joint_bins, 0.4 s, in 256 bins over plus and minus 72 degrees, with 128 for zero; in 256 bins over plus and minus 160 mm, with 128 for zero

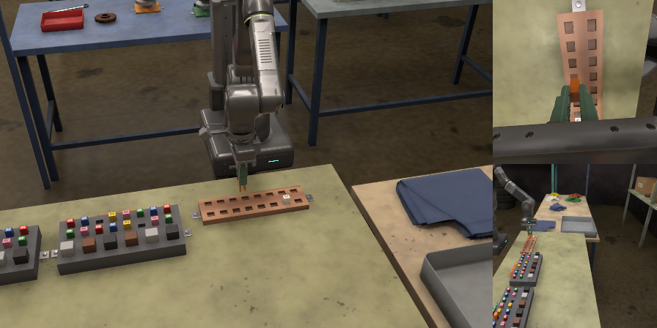R joints 6 23 105 0 52 85, 425 -101 121, 0 0 -100, -100 1 0, 12. Torso joints 510. Base. Camera 1478 -339 971, -78 18 -60, 23 97 0

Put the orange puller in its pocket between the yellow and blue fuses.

152 135 118 128 132 104 0 128 128 128 128
